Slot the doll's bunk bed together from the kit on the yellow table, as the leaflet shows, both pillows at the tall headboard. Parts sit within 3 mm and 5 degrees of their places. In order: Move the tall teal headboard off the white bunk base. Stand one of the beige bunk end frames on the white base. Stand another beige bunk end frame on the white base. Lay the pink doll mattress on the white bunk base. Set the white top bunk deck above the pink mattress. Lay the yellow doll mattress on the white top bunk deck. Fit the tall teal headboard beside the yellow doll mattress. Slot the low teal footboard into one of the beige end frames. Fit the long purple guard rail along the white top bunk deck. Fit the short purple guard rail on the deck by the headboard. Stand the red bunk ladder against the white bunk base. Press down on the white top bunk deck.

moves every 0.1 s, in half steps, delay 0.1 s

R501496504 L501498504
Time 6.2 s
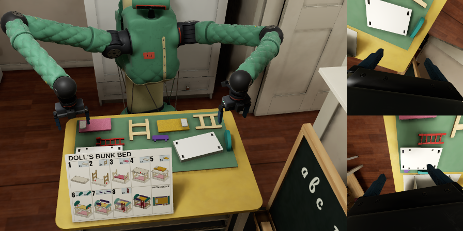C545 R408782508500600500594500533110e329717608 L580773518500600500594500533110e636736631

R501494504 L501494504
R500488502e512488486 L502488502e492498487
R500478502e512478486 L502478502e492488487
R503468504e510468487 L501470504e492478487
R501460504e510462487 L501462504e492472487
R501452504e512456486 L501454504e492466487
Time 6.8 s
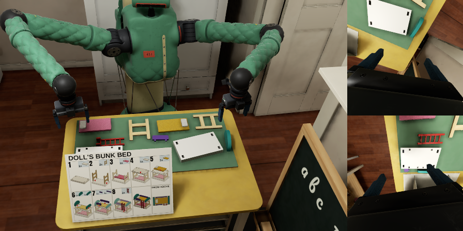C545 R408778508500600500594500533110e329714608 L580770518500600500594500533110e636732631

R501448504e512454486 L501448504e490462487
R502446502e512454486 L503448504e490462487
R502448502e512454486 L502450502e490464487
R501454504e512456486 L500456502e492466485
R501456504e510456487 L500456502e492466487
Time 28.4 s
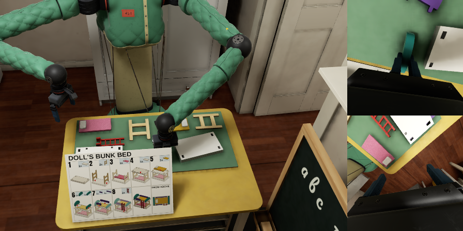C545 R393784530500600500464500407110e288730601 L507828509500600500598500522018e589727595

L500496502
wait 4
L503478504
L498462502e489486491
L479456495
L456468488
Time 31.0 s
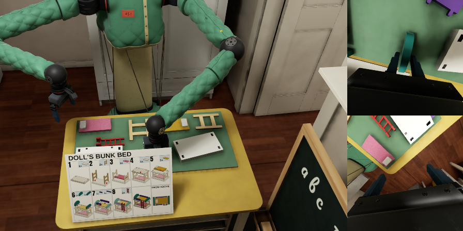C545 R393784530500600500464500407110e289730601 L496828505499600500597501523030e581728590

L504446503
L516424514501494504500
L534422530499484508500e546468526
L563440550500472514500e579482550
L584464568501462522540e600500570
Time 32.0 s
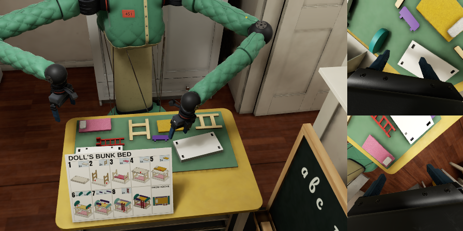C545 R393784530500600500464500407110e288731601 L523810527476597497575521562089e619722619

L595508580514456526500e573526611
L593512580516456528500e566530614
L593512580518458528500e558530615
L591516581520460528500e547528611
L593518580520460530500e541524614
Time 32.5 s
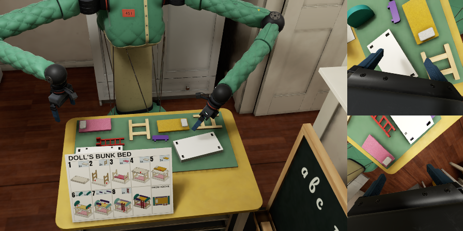C545 R393784530500600500464500407110e288730602 L549813548454589495538525589110e640728653

L589520581522460529500e532522607
L585526582526462529500e525522600
L575532577526466527500e517520582
L557536565523470525500e510516561
L523534539514480516500e501520524
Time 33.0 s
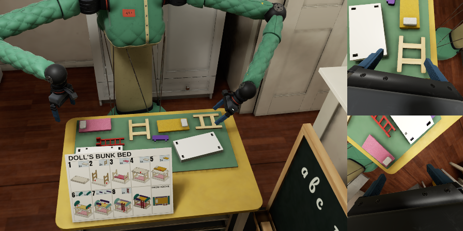C545 R393784530500600500464500407110e288730601 L572820569435576492498508600110e650732684

L498530518507490507500e498516498
L489518508e496512484
L494504503502500500500
L498496502
hold
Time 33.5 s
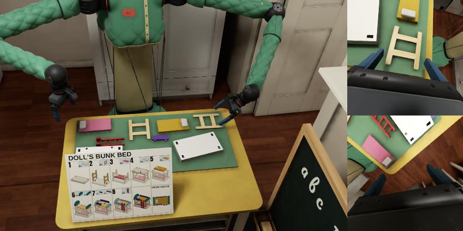C545 R394784530500600500464500407110e289730601 L574827574430571491488500599110e650735689

hold
hold
hold
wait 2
L498498500
hold
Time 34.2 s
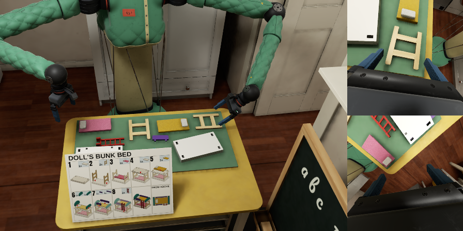C545 R393784530500600500464500407110e289730601 L574826574430571491488500599110e650735689

hold
hold
L482516498
L465534497500500502500
L461538497
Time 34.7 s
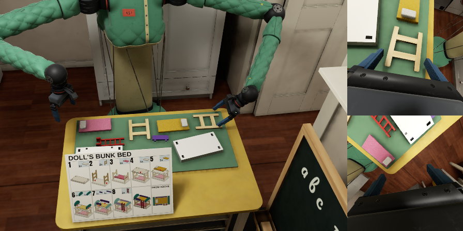C545 R393784530500600500464500407110e288730601 L571829574430571492488500599110e650735687

L471528498
L482516498
hold
hold
L501496504500500500482
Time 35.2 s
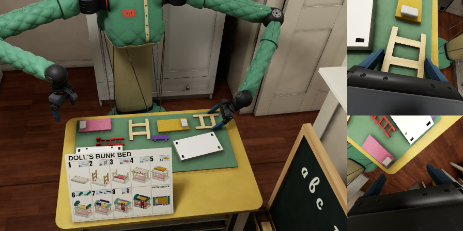C545 R393784530500600500464500407110e289730601 L566835573429570492488500599110e648739683

hold
hold
hold
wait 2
L500476502
L500452498499500496500
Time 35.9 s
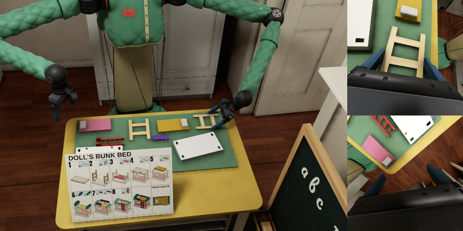C545 R393784530500600500464500407110e288730601 L566835573429570492488500599103e648739683

L500434486506498483500
L500426472512498466500e495446446
L500432458518498451500e487432413
L501442449520498441500
L501448445520496437500
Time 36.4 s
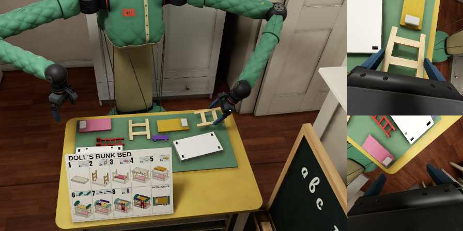C545 R393784530500600500464500407110e288730601 L567820568446584497486495599103e648728676

L505454447518496435500
L507456447518494435500
L505462449516494435500e429438360
L505464447513496434500e417440358
L503466447513496434500e407450361
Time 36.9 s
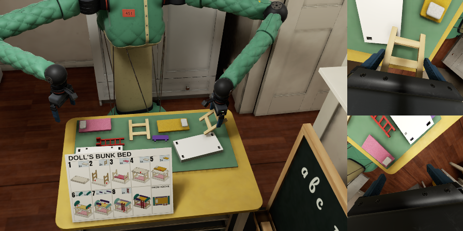C545 R393784530500600500464500407110e288730601 L568808553501599511476489597103e636711645

L503474447511494434500e398458366
L505480447510496436500
L506488453508498440500
L503498463506498451500
L503514477504500467500
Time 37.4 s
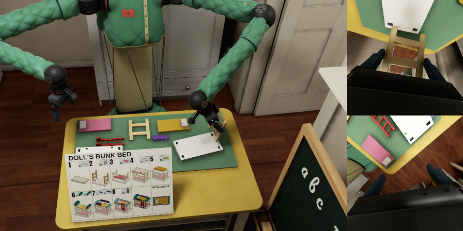C545 R393784530500600500464500407110e288730601 L569802537558578522467498595103e608699610

L503524490502500484500
L502518500
L500504502500500498500
hold
L500498502
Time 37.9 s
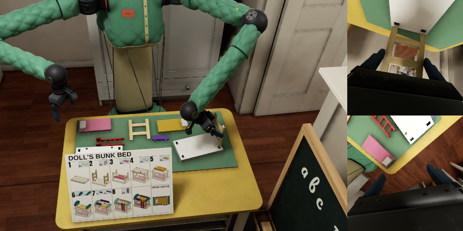C545 R393784530500600500464500407110e288730601 L569806535567571523467500594103e603701606

hold
hold
hold
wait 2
L503498504
L503498506
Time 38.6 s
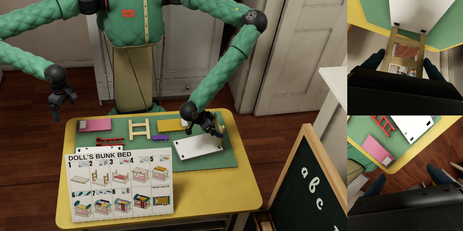C545 R393784530500600500464500407110e288730601 L569806535567571523467500594103e603701606

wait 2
L502496502
hold
L500500502
L501504504
L503506504
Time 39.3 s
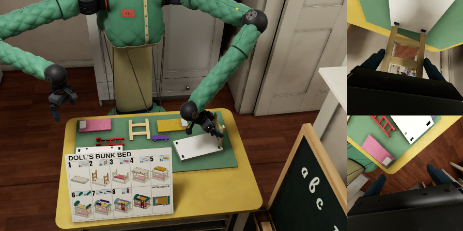C545 R393784530500600500464500407110e288730601 L569807535567571523467500594103e603702606

L503508504
L500508502500498502500
L500508502
L500508502
L503510504
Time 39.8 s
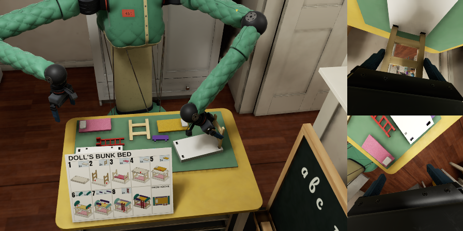C545 R393784530500600500464500407110e288730601 L570809535566571524466500594103e603703606

L503508504
L503508504
L500508502
L500508502
L500508502
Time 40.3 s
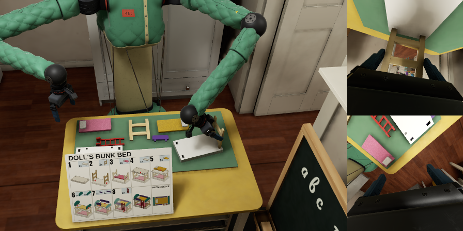C545 R393784530500600500464500407110e288730601 L570812535566571524466500594103e603705605

L502508502
L503506504
L501502504
hold
hold
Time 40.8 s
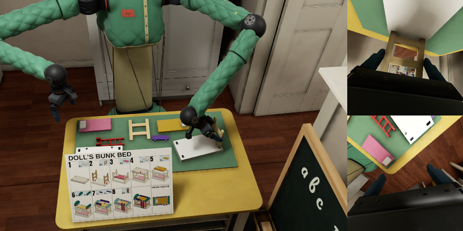C545 R393784530500600500464500407110e288730601 L570814535566571524466500594103e603706605

L502500502500500500510
hold
hold
L501498504
hold
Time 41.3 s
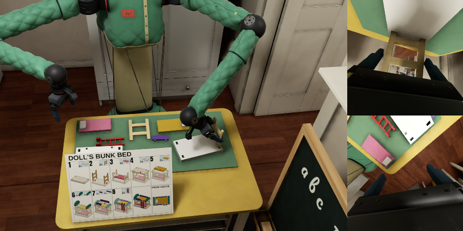C545 R393784530500600500464500407110e288730601 L570815535566571524466500594110e602707604

hold
hold
L490478499
L477456495500502502500
L456436490507504505500
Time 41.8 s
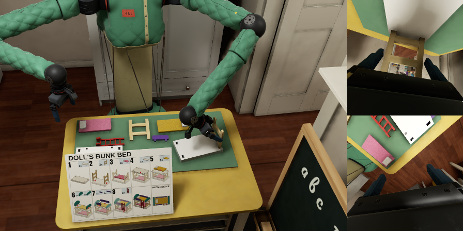C545 R393784530500600500464500407110e288730601 L568812535566571524467500594110e602706604

L440434490515508510500e462474475
L418452493529518522500
L411480496540524531500
L407498498545528538500
L409506500546530540500
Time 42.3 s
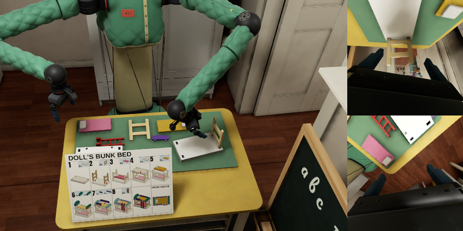C545 R393784530500600500464500407110e288730601 L548801532557576533484472594110e595701600

L414512505542530541500
L410512506540532545500
L414514505536532546500e449538466
L412516506535532548500e441528463
L416518505531530548500e448538471
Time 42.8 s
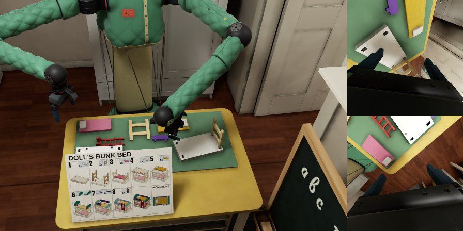C545 R393784530500600500464500407110e288730601 L524805533537579548528441575110e585711592

L414522509529530551500
L416524509527532551500
L416520509523532553500
L417528513521530556500
L415528513519530556500
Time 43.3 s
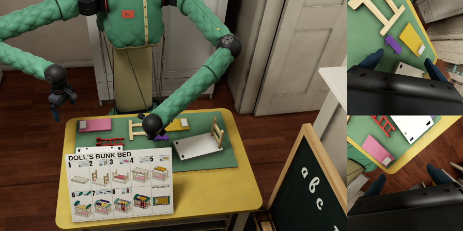C545 R393784530500600500464500407110e289731601 L501811534515578561574450545110e577724587

L417532515516528556500e457578492
L418534519512528557500e457576494
L425538524509524551500
L433544531506520546500
L461534529502512528500
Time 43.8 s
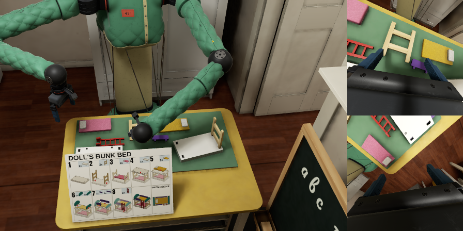C545 R393784530500600500464500407110e289730601 L479821539494572570598490518110e569743586

L481528527502506514500
L494512517501502504500
L499502508
hold
hold
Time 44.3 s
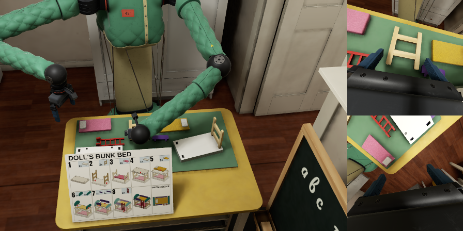C545 R393784530500600500464500407110e289730601 L474827543491570571599500513110e568751588

hold
L501516520
L499534536498500500500
L499536540
L498528533
L499516520
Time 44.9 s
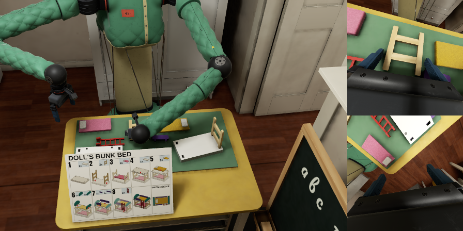C545 R393784530500600500464500407110e289730601 L474832548491571570599500513110e571754590

hold
hold
L500498502500498500482
hold
hold
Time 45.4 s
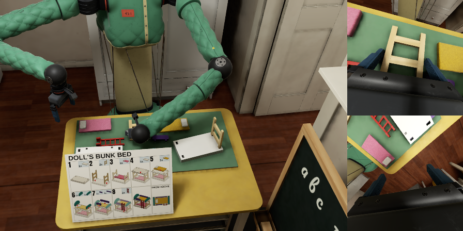C545 R393784530500600500464500407110e289730601 L474835551490571570599500514110e571756591

hold
hold
hold
L500472502e491486491
L504446501499500496500
L519424491497492478500
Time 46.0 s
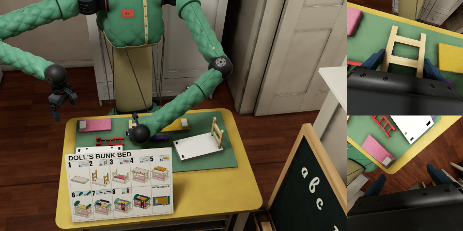C545 R393784530500600500464500407110e289730601 L474833551490570570599500514103e572754590

L536420481495482460500
L549428473491474449500
L553444473488470443500
L556452468484468438500e477420479
L556458468482470440500e471422480
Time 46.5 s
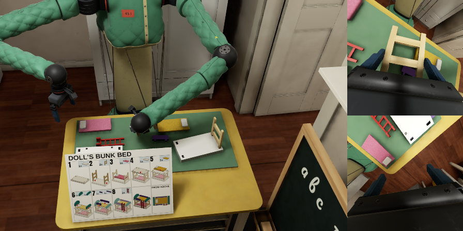C545 R393784530500600500464500407110e289730601 L483815545505576565588466532103e574735587

L556462468478468442500
L555466471477468445500
L555468471473468445500
L556470468469468446500
L557472470465468448500
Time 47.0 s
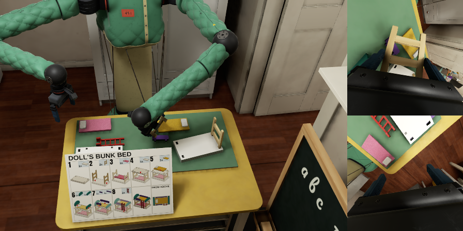C545 R393784530500600500464500407110e289730601 L498806536529579554547439564103e571715585

L555476471463468450500
L554478469461468453500
L554482469460468455500e467460492
L556484468454468456500e471466494
L553490471452470460500e475480493
